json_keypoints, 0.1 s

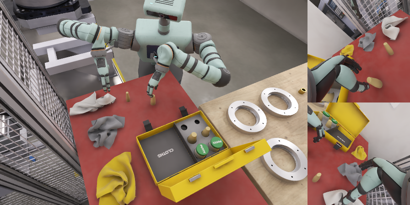R 487 -252 182, -1 0 -100, 98 22 0, 81, tips 13 -10 103, 18 89 104, 3 90 105. L 468 -42 107, 0 0 -100, -89 45 0, 38, tips 12 -14 105, 17 -65 106, 3 -64 105. Base. Camera 1039 -32 792, -59 0 -81, -5 100 3
{"right": {"points": [487.9, -252.4, 301.9, 438.1, -262.7, 182.1, 536.3, -240.9, 181.7], "thumb": [12.6, -10.4, 103.3], "index": [17.8, 89.0, 104.3], "middle": [3.4, 89.6, 105.3]}, "left": {"points": [468.0, -42.2, 227.3, 441.8, -28.8, 107.4, 493.6, -55.1, 107.2], "thumb": [12.3, -13.8, 105.0], "index": [17.4, -64.8, 105.7], "middle": [3.1, -64.2, 105.4]}, "base": [0.0, 0.0, 0.000]}

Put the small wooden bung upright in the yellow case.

{"right": {"points": [488.1, -251.5, 302.1, 438.4, -262.0, 182.3, 536.6, -240.1, 181.9]}, "left": {"points": [467.8, -42.5, 215.7, 441.9, -28.5, 95.7, 493.6, -55.3, 95.6], "thumb": [12.3, -13.9, 105.0], "index": [17.4, -64.7, 105.7], "middle": [3.2, -63.7, 104.6]}}
